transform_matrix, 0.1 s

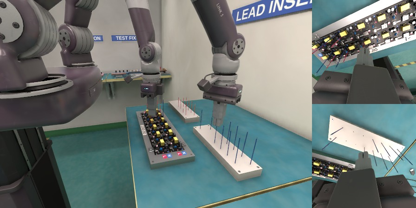R 513 -143 103, 0 0 -100, 54 -84 0, 0. L 329 12 92, 0 0 -100, -53 -85 0, 0. Base. Camera 228 -516 326, 20 92 -35, 97 -22 -2
right matrix: 0.843 0.537 0.002 0.513 0.537 -0.843 -0.002 -0.143 0.000 0.002 -1.000 0.103; gripper: 0.000
left matrix: 0.849 -0.528 0.000 0.329 -0.528 -0.849 0.002 0.012 -0.001 -0.001 -1.000 0.092; gripper: 0.000
base: 0.000 0.000 0.000

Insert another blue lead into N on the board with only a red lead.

right matrix: 0.843 0.537 0.000 0.513 0.537 -0.843 0.001 -0.143 0.001 0.000 -1.000 0.103
left matrix: 0.849 -0.528 0.000 0.329 -0.528 -0.849 0.001 0.012 0.000 -0.001 -1.000 0.090; gripper: 0.016
